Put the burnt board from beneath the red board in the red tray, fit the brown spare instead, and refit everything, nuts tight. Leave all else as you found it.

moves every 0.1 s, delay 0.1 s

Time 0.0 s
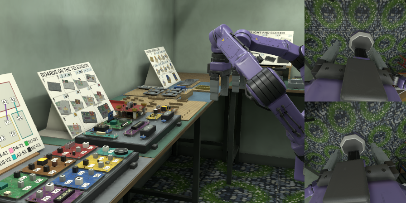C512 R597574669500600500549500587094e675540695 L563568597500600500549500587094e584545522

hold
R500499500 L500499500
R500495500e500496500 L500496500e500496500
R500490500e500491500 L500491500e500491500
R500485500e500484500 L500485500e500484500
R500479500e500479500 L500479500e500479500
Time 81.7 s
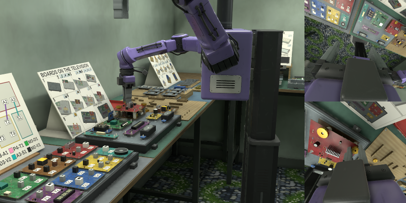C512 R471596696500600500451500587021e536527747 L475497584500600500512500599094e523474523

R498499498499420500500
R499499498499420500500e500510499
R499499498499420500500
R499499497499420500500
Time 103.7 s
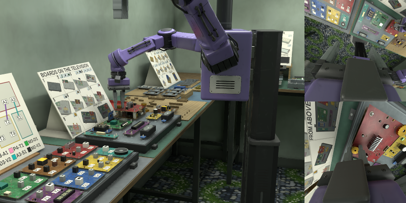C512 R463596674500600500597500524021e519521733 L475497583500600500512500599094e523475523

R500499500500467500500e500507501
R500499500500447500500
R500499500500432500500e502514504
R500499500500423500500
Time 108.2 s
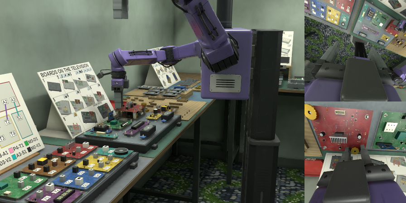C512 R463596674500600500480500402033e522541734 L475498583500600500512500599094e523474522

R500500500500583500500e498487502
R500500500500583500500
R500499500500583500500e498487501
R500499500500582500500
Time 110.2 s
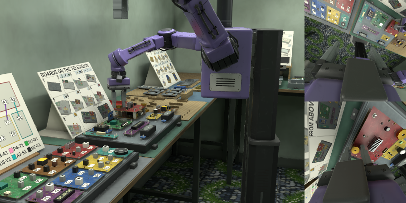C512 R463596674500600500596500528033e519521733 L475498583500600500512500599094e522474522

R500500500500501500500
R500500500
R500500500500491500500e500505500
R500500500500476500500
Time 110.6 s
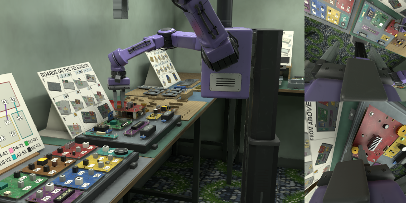C512 R463596674500600500597500524021e519520733 L475498583500600500512500599094e522474522

R500500500500457500500e502512503
R500500500500439500500
R500500500500427500500e501513502
R500500500500420500500e502513502
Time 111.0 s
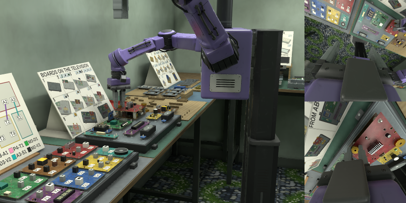C512 R463596674500600500582500557021e519523734 L475497583500600500512500599094e523474522

R499500500500418500500e502514502
R499500499500417500500e502517501
R499500499500417500500
R499500499500417500500e501514500
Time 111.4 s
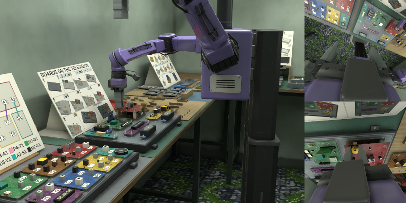C512 R463596674500600500510500599021e520527735 L475497584500600500512500599094e523474522

R499500498500417500500
R499500498500417500500e501516499
R499500498500417500500
R499500497500417500500e501517498
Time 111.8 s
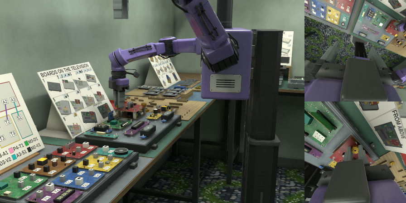C512 R463596674500600500429500570021e520531735 L475497584500600500512500599094e523474522

R500500497500417500500
R500500497500417500500e502516499
R500500497499417500500
R501500497499417499500e502516498
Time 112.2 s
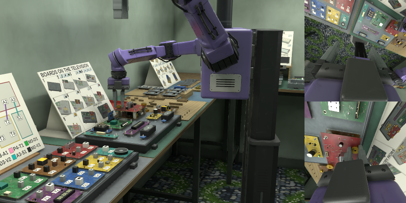C512 R463596675500600501401500488021e521536735 L475498584500600500512500599094e523474522

R501500497500417499500
R501500497500417499500e501515497
R502500497500417500500
R502500497500417499500e502515497
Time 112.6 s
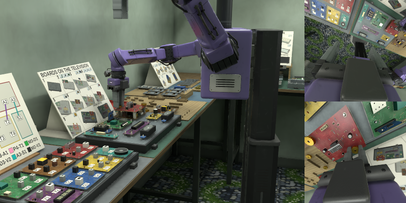C512 R463595674500600500447500415021e521540734 L474498584500600500512500599094e523474522

R502500498500417499500
R502500498500417499500e502515496
R502500498500422500500
R502500499500430500500e502513497
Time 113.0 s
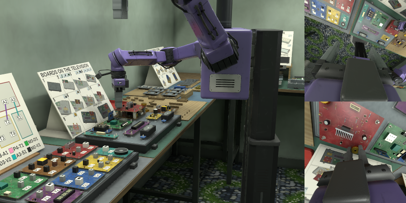C512 R463595674500600500533500406021e522544733 L474498583500600500512500599094e523474522

R502500499500447500500
R502500499500468499500
hold
hold
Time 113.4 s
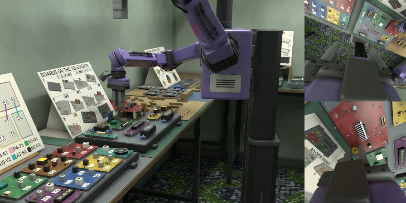C512 R463595674500600500583500445021e523547733 L474498583500600500512500599094e523474522

hold
hold
R501500500500500500512
hold
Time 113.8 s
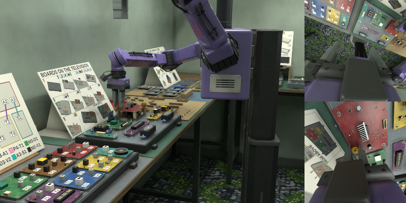C512 R463595674500600500586500448021e523547733 L474498583500600500512500599094e523474522

R501500500
hold
R500500500500503500500
R500500500500516500500
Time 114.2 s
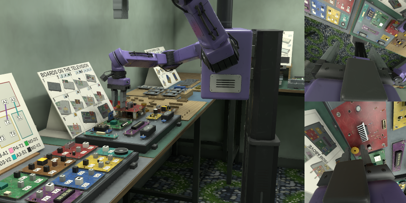C512 R463595674500600500586500448033e523547733 L475497583500600500512500599094e523474522

R500500500500532500500e499495501
R500500500500553500500
R500499500500568500500e498490502
R500500500500577500500
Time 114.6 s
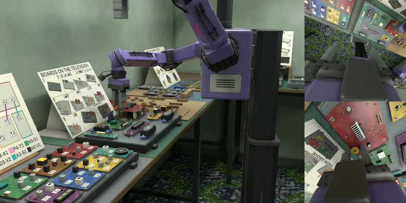C512 R463595674500600500569500428033e522546733 L475497583500600500512500599094e523474522

R500499500500581500500e498489502
R501500500500582500500
R501500500500583500500e498488502
R500500500500583500500
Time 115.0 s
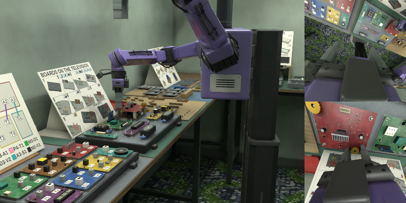C512 R463595674500600500491500400033e522542734 L475498583500600500512500599094e523474522

R500500500500583500500e498489501
R500499500500583500500
R500499500500583500500e499487502
R500500500500583500500e498487501
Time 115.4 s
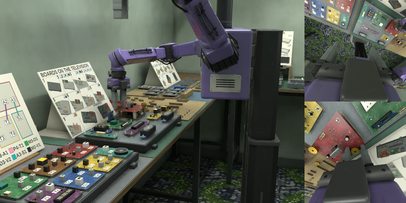C512 R463595674500600500417500444033e521538734 L475498583500600500512500599094e523474522

R500500500500583500500
R500500500500583500500e498489500
R500499500500583500500
R500500500500583500500e499487501
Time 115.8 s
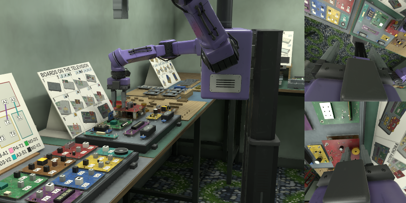C512 R463596674500600500405500531033e520534735 L475498583500600500512500599094e523474522

R500499500500583500500e498488499
R500500500500582500500
R500499500500582500500e499487500
R500500500500583500500
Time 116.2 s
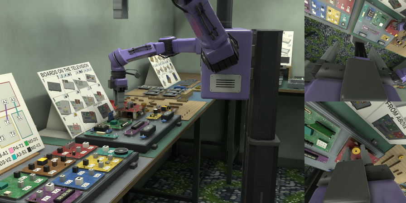C512 R463595674500600500464500593033e520530735 L475497583500600500512500599094e523474522

R500500500500583500500e499487499
R500500500500583500500
R500500500500581500500e500487500
R500500500500574500500
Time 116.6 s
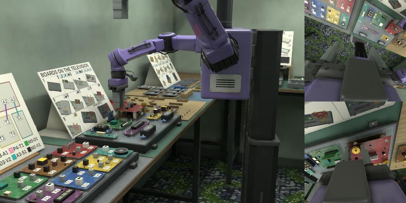C512 R463595674500600500551500586033e519525734 L475498583500600500512500599094e523474522

R500500500500562500500
R500500500500542500500e500492499
R500499500500523500467
hold
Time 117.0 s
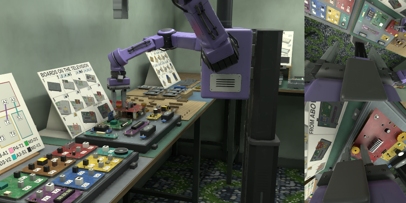C512 R463596674500600500595500531033e519521733 L475498583500600500512500599094e523474522

hold
hold
R500499500500497501500
R500499500500484501500
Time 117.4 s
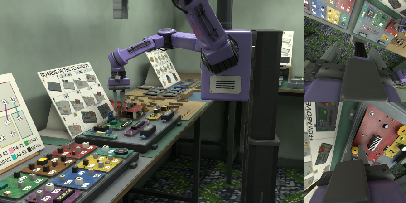C512 R463596674501600500597500524021e519521733 L475497583500600500512500599094e523475523

R500499500500467500500e500507501
R500499500500448500500
R500499500500433500500e501515503
R500499500500424500500
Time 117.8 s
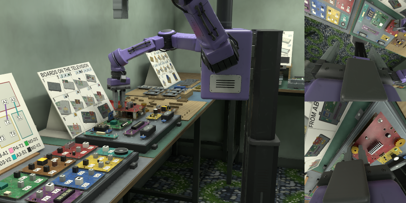C512 R463596674500600500583500556021e519522734 L475497583500600500512500599094e523474522

R499499500500419500500e503515503
R499499500500418500500
R499499499499418500500e502516501
R499499499499418500500
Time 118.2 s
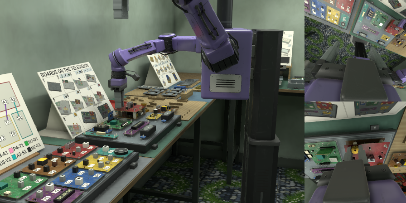C512 R463596674500600500511500599021e520527734 L475497584500600500512500599094e523474522

R498499498499418500500e502515501
R499499498500418500500
R499499498500418500500e501516499
R499499497499417500500
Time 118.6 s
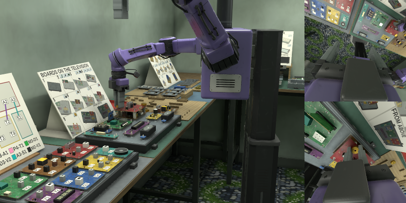C512 R463596674500600500430500572021e520531735 L475498584500600500512500599094e523474522

R499499497499417500500e502517499
R500499497499417500500
R500499496499418500500e502515499
R501499496499418500500e501514498
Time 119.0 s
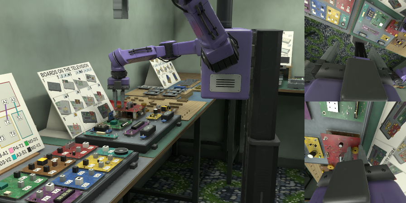C512 R463596675500600501400500491021e521535735 L475498584500600500512500599094e523474522

R501499496500418500500e501513498
R501499496500417499500e502515498
R502499496500417499500e501514497
R502499497500417499500e502515497
